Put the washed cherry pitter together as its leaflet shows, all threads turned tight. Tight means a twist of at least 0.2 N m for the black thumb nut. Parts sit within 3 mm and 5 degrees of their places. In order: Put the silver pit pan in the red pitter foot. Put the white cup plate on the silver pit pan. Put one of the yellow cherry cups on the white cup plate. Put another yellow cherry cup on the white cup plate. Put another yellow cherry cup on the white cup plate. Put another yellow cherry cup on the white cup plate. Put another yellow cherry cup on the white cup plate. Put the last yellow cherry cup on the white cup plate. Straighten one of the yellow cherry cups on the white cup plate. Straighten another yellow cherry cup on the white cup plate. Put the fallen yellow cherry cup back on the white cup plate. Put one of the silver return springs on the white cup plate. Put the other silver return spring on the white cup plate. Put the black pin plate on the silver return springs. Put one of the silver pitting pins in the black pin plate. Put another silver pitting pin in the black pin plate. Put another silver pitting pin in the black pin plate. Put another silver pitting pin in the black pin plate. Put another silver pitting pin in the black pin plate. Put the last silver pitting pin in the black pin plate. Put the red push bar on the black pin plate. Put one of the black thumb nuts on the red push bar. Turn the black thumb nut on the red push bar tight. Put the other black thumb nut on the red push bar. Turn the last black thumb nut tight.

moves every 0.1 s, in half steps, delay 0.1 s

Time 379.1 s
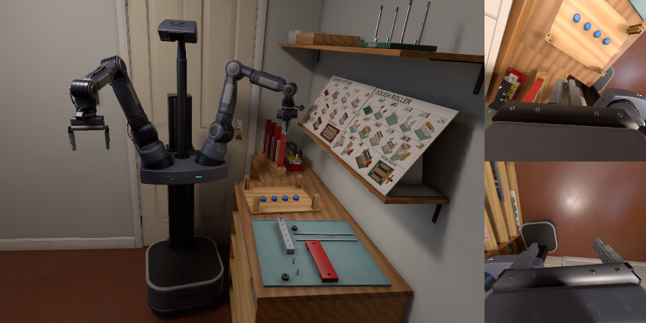C522 R361608530500600500404500470110e359537607 L568610646500600500420500440012e495536668

L515456634
L518468631
L524480637
L529492632
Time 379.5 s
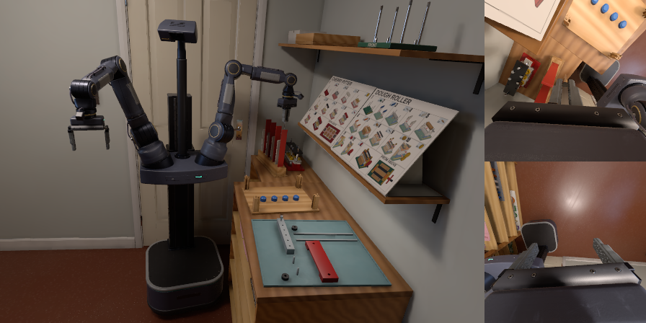C522 R361608530500600500404500470110e359537607 L572601677500600499420499440012e496535666

L534502622
L534510604e644540406
L538518603e653566446
L540530609
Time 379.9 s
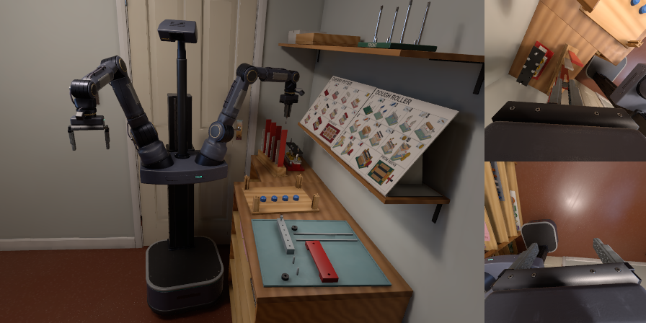C522 R361608530500600500404500470110e359537607 L578601700500600500420499440012e523543650

L543538610
L544538614
L543542618
L540554615501500497500
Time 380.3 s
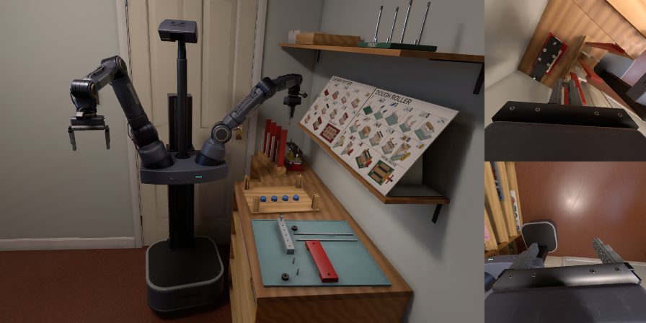C522 R361608530500600500404500470110e359537607 L588609724499600500420499440012e544563665

L533566601
L522572575
L514572542
L508572516
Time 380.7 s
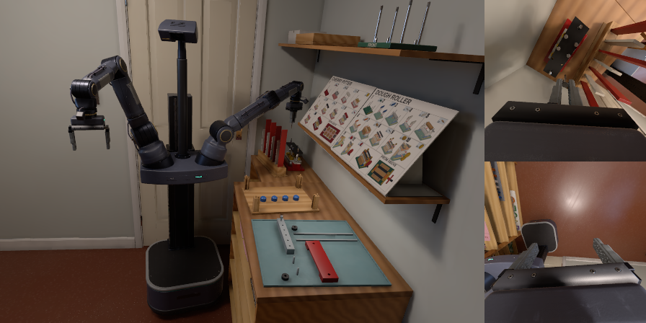C522 R361608530500600500404500470110e359537607 L594623743500600499420500440012e548577681

L501572504
L500572500e519520481
L497570499e520522483
L497558499
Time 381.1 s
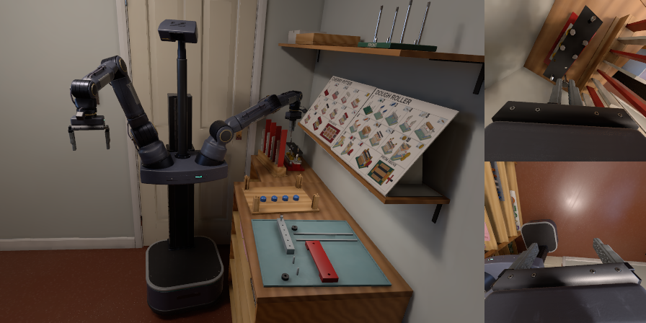C522 R361608530500600500404500470110e359537607 L595637744500600500420500440012e551580679

L499544498
L498524501
L498510501
hold
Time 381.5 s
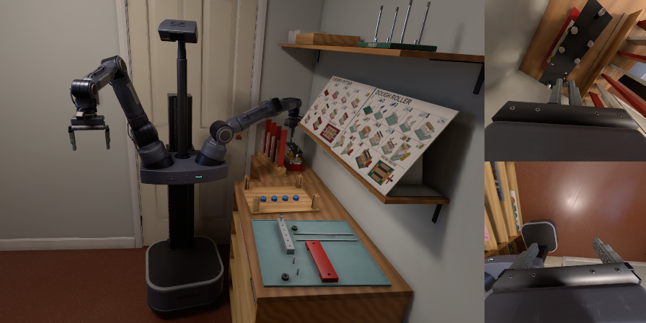C522 R361608530500600500404500470110e359537607 L595647744500600500420500440012e553584678

hold
hold
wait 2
L497498497
hold
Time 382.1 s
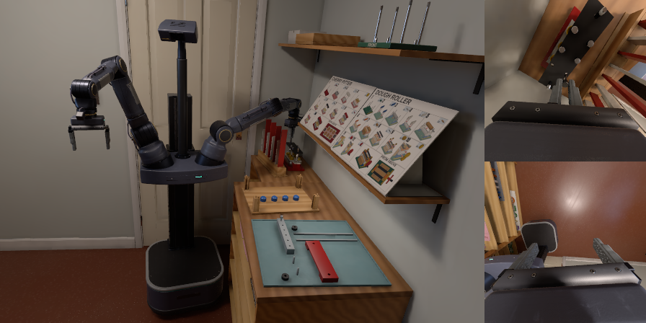C522 R361608530500600500404500470110e359537607 L595647744500600500420500440012e553584677

hold
hold
L496502499
L496506499501500497500
L497508499
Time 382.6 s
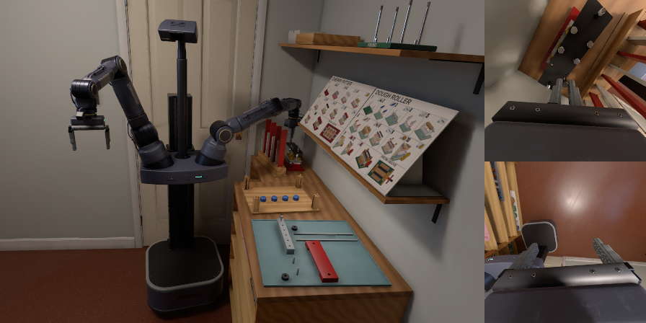C522 R361608530500600500404500470110e359537607 L595648743500600500420500440012e553583677

L498508501
hold
hold
hold
